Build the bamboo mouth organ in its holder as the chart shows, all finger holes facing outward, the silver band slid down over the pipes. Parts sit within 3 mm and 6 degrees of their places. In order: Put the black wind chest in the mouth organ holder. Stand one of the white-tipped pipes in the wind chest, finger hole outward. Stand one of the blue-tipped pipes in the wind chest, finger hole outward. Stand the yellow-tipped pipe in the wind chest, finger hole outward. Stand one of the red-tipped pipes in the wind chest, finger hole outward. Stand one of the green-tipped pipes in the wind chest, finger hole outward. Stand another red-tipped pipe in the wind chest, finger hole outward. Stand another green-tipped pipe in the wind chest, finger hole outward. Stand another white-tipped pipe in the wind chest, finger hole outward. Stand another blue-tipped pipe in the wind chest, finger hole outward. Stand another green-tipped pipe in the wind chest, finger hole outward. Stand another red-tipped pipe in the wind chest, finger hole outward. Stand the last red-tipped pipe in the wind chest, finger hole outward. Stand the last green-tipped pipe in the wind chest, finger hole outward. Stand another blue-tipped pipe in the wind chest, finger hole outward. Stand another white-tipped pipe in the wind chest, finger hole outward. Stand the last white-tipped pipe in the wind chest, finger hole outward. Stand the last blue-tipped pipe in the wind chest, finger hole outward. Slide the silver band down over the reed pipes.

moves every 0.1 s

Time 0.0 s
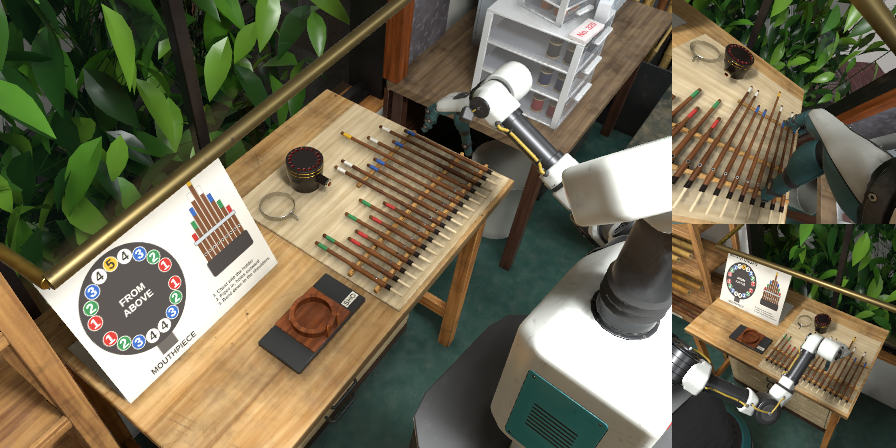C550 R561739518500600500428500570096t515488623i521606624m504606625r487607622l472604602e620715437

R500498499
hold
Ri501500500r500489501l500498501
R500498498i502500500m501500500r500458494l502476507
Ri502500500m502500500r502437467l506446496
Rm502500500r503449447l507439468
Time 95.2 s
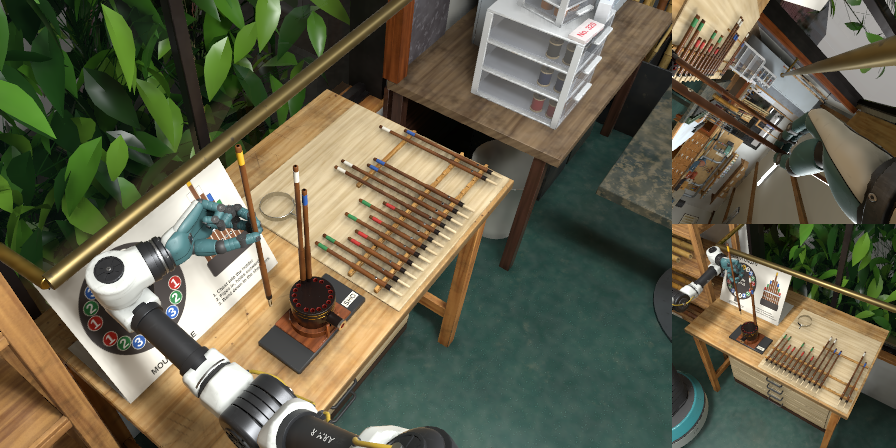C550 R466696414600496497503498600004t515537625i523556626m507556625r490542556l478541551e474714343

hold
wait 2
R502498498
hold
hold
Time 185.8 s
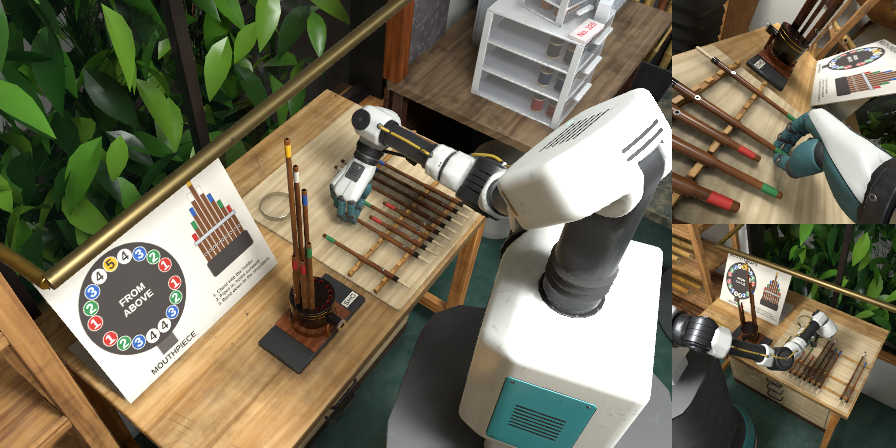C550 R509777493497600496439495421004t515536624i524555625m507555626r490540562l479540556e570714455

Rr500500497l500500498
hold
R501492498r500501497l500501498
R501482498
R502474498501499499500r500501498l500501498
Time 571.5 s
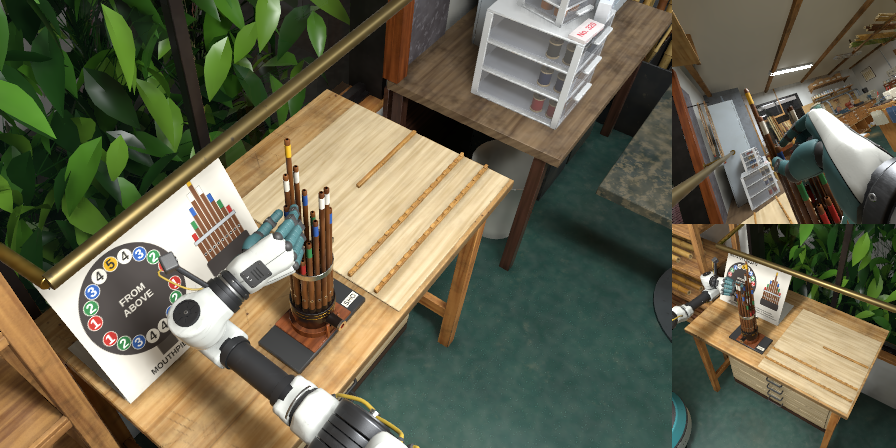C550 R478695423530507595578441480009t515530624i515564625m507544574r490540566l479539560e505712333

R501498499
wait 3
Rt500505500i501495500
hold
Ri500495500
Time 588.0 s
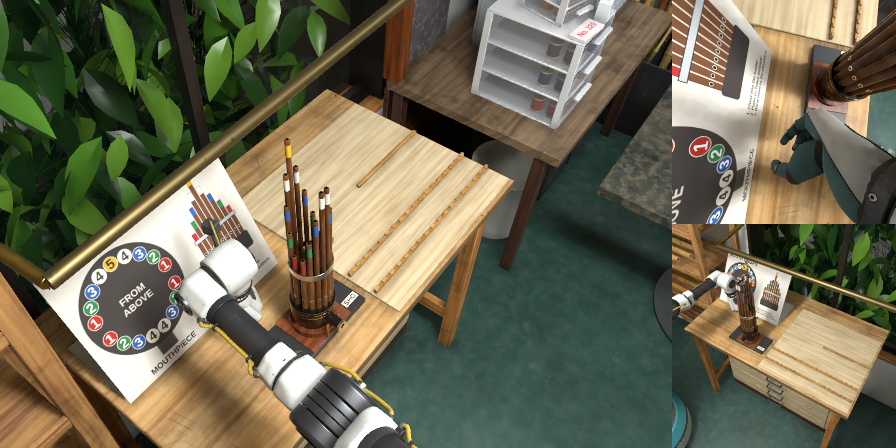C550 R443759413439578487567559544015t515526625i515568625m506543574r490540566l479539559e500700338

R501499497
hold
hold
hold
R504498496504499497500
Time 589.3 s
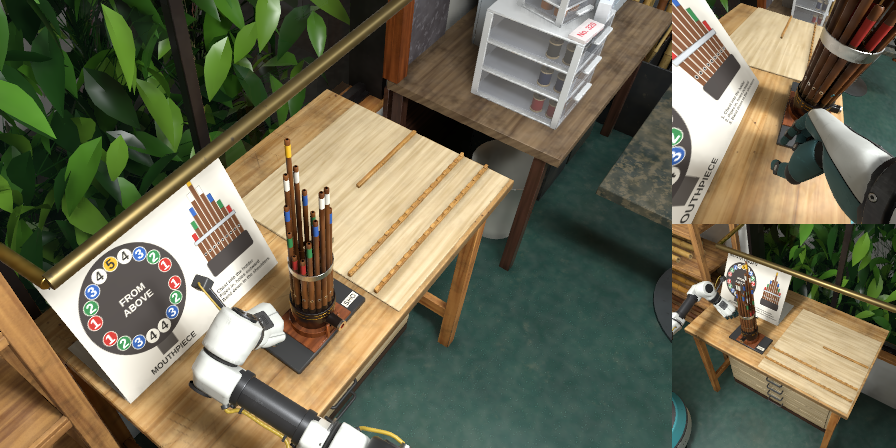C550 R459760404463591517568515572015t515526625i515568625m506543574r490540566l479539559e520727324

R535492479520494490500
R537490483519494489500
R540488487519494488500
R541486493519494487500
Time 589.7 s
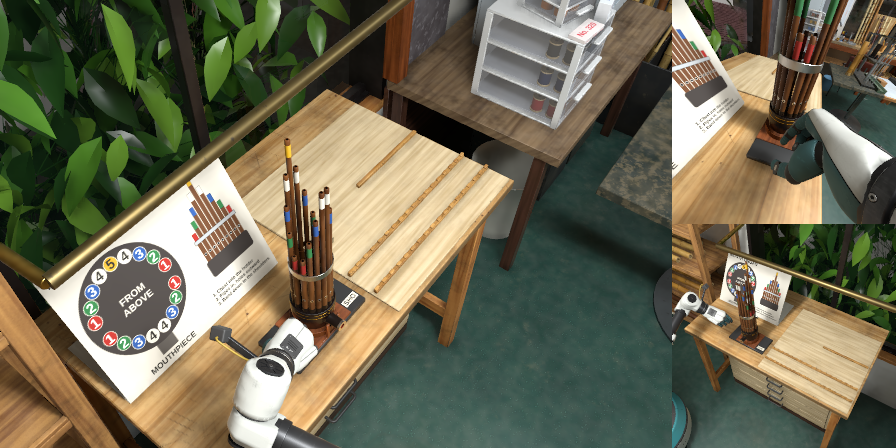C550 R475756397474588539561483577015t515526625i515568625m506543574r490540566l479539559e538735317

R541486498519494487500
R539485504518495486500
R538485508517495485500
R535485511516495485500
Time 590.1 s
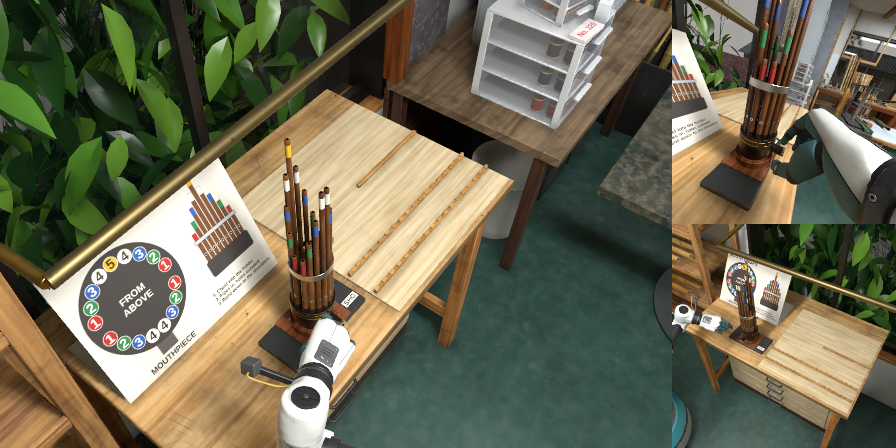C550 R492750399487579560548452573015t515526625i515568625m506543574r490540566l479539559e558734317

R533487513516495484500
R531490517515494483500
R528493520514494483500
R525495525513494482500
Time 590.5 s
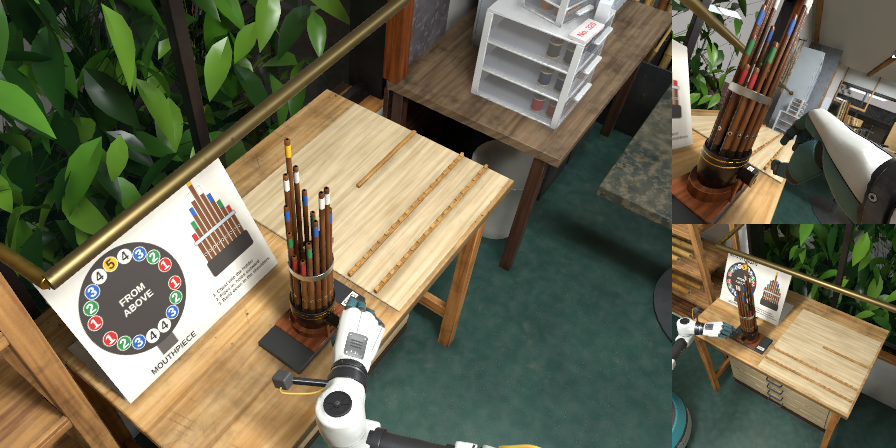C550 R506746407499566575528428563015t515526625i515568625m506543574r490540566l479539559e573726323

R522497527512494482500
R519497529512494481500
R517496529512494481500
R516495529511493481500
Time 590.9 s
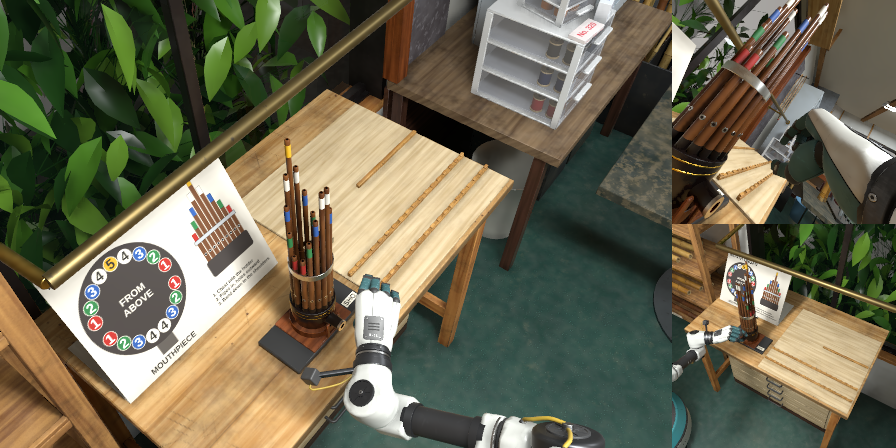C550 R515744420508550586501414550015t515526625i515568625m506543574r490540566l479539559e578718330

R516494527510493481500
R515493525509493482500
R513492522508493484500
R509493515506495489500
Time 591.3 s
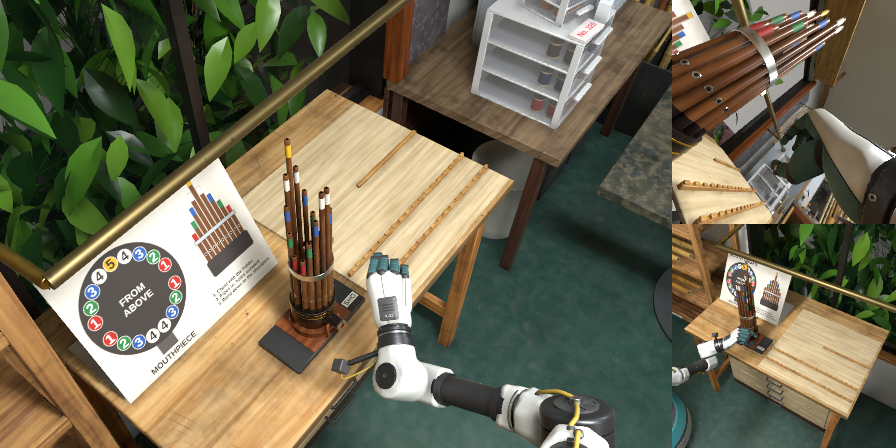C550 R522742432510536593473411537015t515526625i515568625m506543574r490540566l479539559e581709336

R505495509504497493500
R502497504502498496500
R501497502501499497500
hold
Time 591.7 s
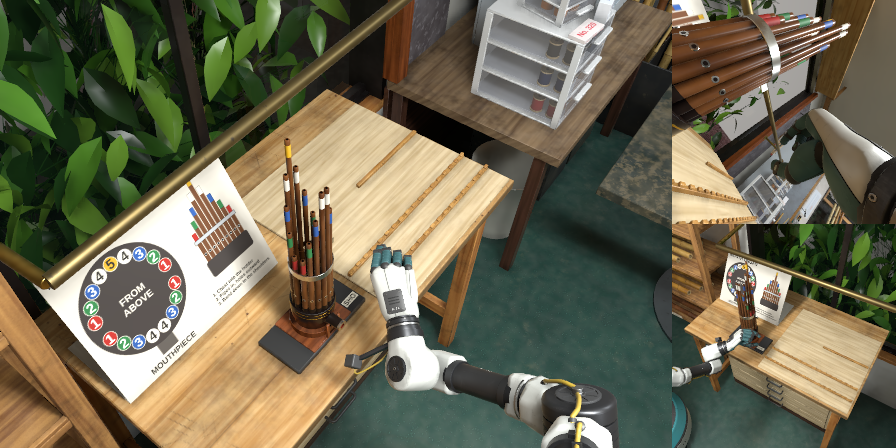C550 R523741435509531595465412532015t515526625i515568625m506543574r490540566l479539559e581707338

hold
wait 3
R498498500
hold
hold
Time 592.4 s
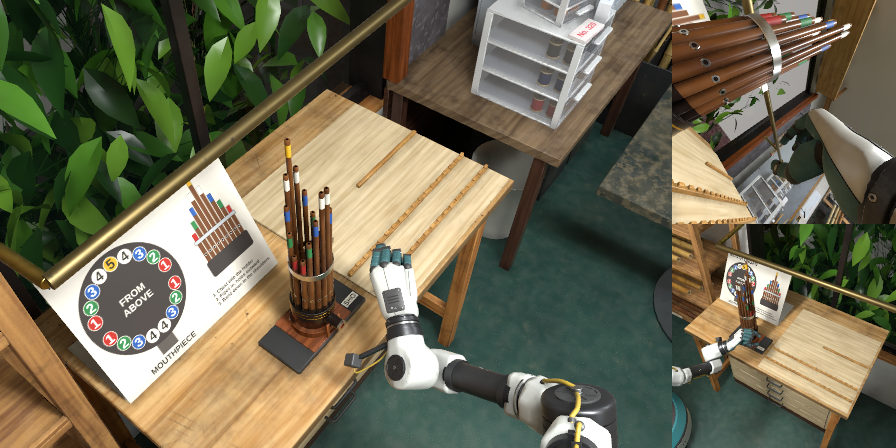C550 R523740435509531595465412532015t515526625i515568625m506543574r490540566l479539559e581707338

hold
R495493497501503504500t500505499i500497500
R491488494503507508500t501517495i502486496m500500498r500501498l500500499
R487482490504510512500t500506499i500495499m500501500r500500499l501500500
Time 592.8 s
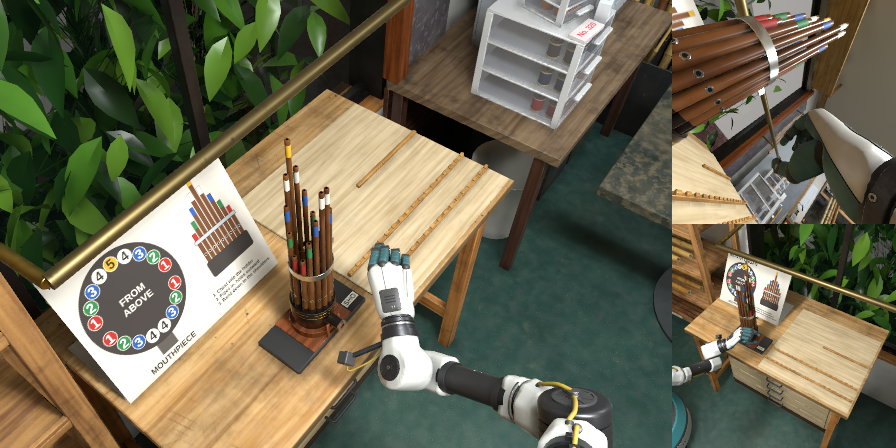C550 R521738434512530595471410532007t515531623i516564624m506543573r490540566l479539559e579710337

R485478487504513515500t501516495i502485495m500500498r500500498l500500498
R486474484505515517500t500497501i500502501m500500501r500500501l500500501
R488474480505516516500t501509497i502490497m500500498r500501498l500500499
R485472470503516514500t499489503i498510503m500500502r500500501l500500501
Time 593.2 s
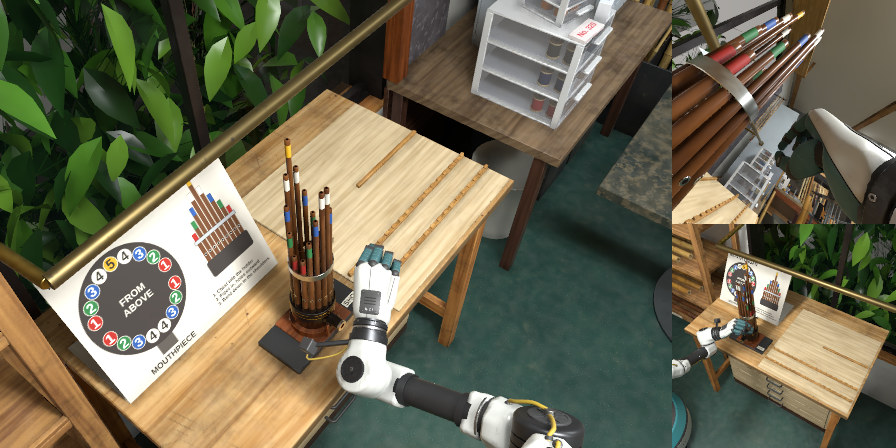C550 R517729428525529593500404530000t516539621i517556623m506544573r490540565l478539559e570719334

R480469461502516510500
R476469457499513502500i498510503
R475471459495509494500
R477472467492506488500t500498501
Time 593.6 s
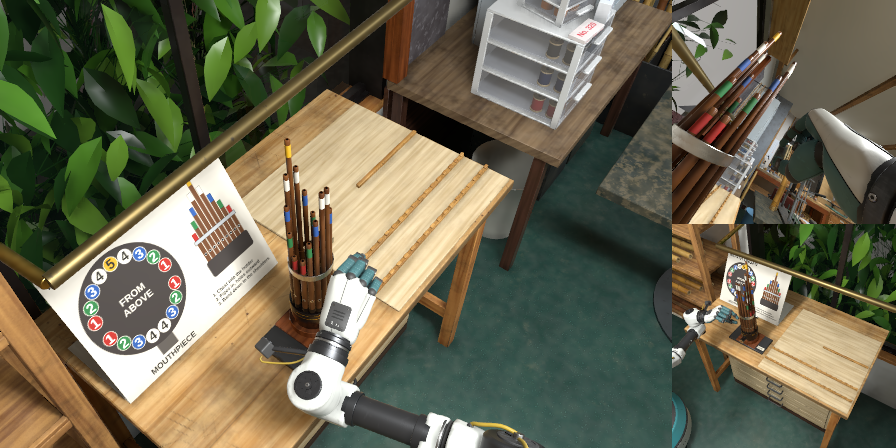C550 R508717411540532586510405531009t515530624i515564625m506544574r490540566l478539559e559727328

R480473476491504484500
R481473483491503482500
R480473488491502481500
R473471488492500479500
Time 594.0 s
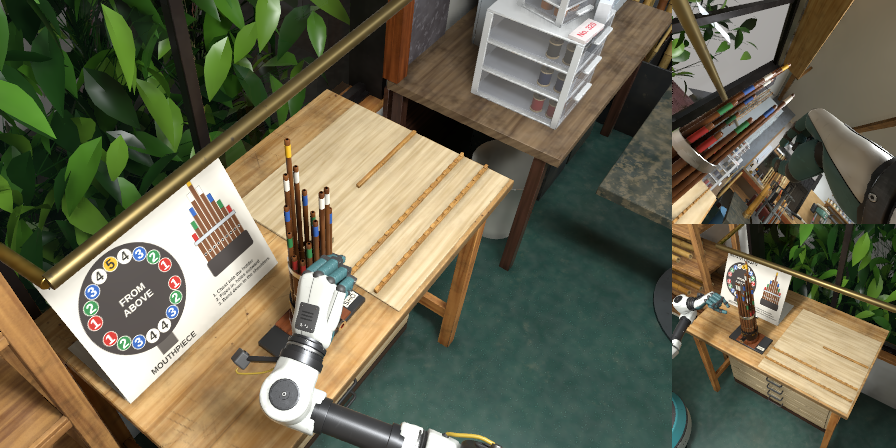C550 R500706403552532579489411543010t515529625i515564625m506544574r490540566l478539559e550730326

R465469487494498479500
R462466489495496479500
R465464496495496478500
R478465509497497476500
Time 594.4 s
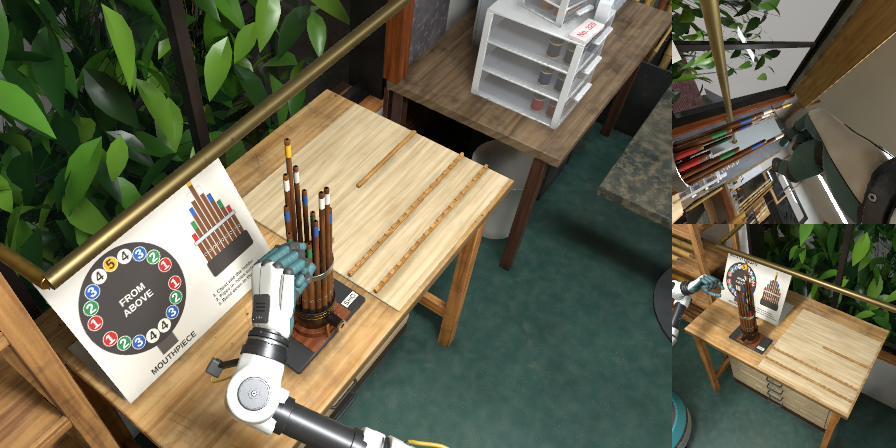C550 R485692399558521579460423550010t515529625i515564625m506544574r490540566l478539559e535731324

R494469521498499477500
R506476525499501478500
R511482522500502481500
R512489517501502488500
